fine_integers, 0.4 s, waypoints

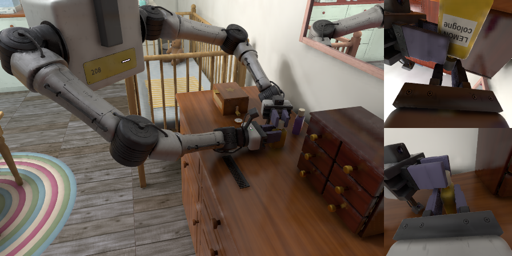R 586 237 60, 68 74 0, 74 -68 0, 28. L 596 252 104, 55 -83 0, 83 55 0, 21. Base. Camera 804 -528 557, -50 68 -54, 80 59 0
58614,23661,5957,-17305,-7586,-17314,2773,59569,25223,10397,7699,14321,-7658,2057,0,0,0

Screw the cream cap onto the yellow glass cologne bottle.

58629,23661,5952,-17278,-7614,-17275,2180,59613,25245,10186,7711,14317,-7652,4654,-3,-38,2
